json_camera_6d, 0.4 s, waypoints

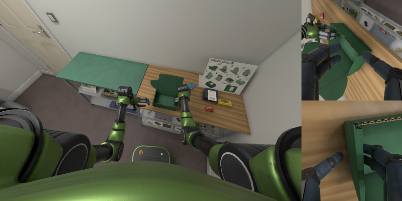R 262 35 961, -22 44 87, -94 -32 -7, 29, tips 0 -24 145, 12 22 146, -12 23 147. L -38 31 820, 76 25 60, -64 44 64, 36, tips 0 27 145, 12 -26 146, -12 -26 147. Base. Camera 1702, 0 -50 -87
{"right": {"position": [0.262, 0.035, 0.961], "rotation": [-0.248, 0.840, -0.482, -0.944, -0.320, -0.074], "gripper": 0.029, "thumb": [0.000, -0.024, 0.145], "index": [0.012, 0.022, 0.146], "middle": [-0.012, 0.023, 0.147]}, "left": {"position": [-0.038, 0.031, 0.820], "rotation": [0.105, 0.866, -0.489, -0.638, 0.436, 0.635], "gripper": 0.036, "thumb": [0.000, 0.027, 0.145], "index": [0.012, -0.026, 0.146], "middle": [-0.012, -0.026, 0.147]}, "base": [0.000, 0.000, 0.000]}

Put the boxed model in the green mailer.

{"right": {"position": [0.266, 0.004, 0.887], "rotation": [-0.319, 0.825, -0.466, -0.885, -0.435, -0.165], "gripper": 0.035, "thumb": [0.000, -0.027, 0.145], "index": [0.012, 0.025, 0.146], "middle": [-0.012, 0.026, 0.147]}, "left": {"position": [-0.038, 0.031, 0.820], "rotation": [0.103, 0.865, -0.491, -0.638, 0.436, 0.635], "gripper": 0.036, "thumb": [0.000, 0.027, 0.145], "index": [0.012, -0.026, 0.146], "middle": [-0.012, -0.026, 0.146]}, "base": [0.000, 0.000, 0.000]}
